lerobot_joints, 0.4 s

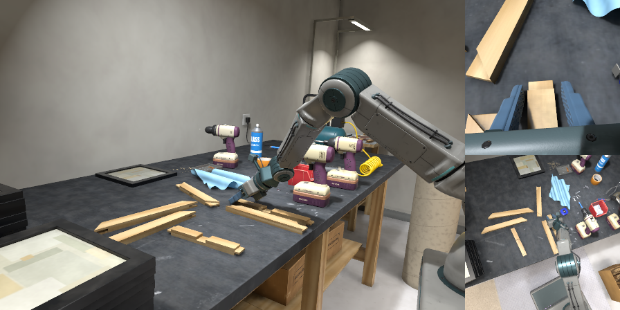R joints -1 51 -27 95 -51 -26 -123, 753 -185 20, 77 -9 -64, -11 -99 1, 42. Torso joints 555. Base. Camera 201 787 402, 50 -84 -20, -86 -52 3
{"j1.pos": -1.2, "j2.pos": 50.8, "j3.pos": -26.7, "j4.pos": 95.5, "j5.pos": -51.0, "j6.pos": -26.2, "j7.pos": -122.6, "grip.pos": 39, "t1.pos": 554.9, "forward.pos": 0.0, "left.pos": 0.0, "turn_left.pos": 0.0}

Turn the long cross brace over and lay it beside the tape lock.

{"j1.pos": -1.2, "j2.pos": 50.8, "j3.pos": -26.8, "j4.pos": 95.6, "j5.pos": -51.0, "j6.pos": -26.3, "j7.pos": -122.7, "grip.pos": 35, "t1.pos": 554.9, "forward.pos": 0.0, "left.pos": 0.0, "turn_left.pos": 0.0}
